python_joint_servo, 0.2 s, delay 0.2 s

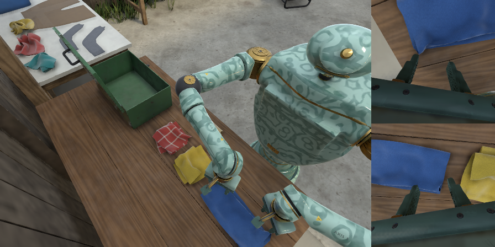R joints 105 15 -100 95 -117 97 33, 477 -19 96, 0 0 -100, 30 -95 0, 56. L joints 106 44 -102 121 118 -98 77, 425 171 91, -1 1 -100, -49 -87 0, 56. Torso joints 255. Base. Camera 729 122 863, -36 -47 -81, -78 62 -2
right.servo_j([1.836, 0.257, -1.746, 1.665, -2.036, 1.692, 0.577])
right.gripper.move(0.056)
left.servo_j([1.843, 0.773, -1.776, 2.116, 2.065, -1.709, 1.349])
left.gripper.move(0.056)
torso.move(0.255)
base.move(0.000, 0.000, 0.000)

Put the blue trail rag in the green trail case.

right.servo_j([1.770, 0.060, -1.738, 1.298, -2.042, 1.685, 0.669])
left.servo_j([1.819, 0.636, -1.826, 2.093, 1.986, -1.625, 1.691])
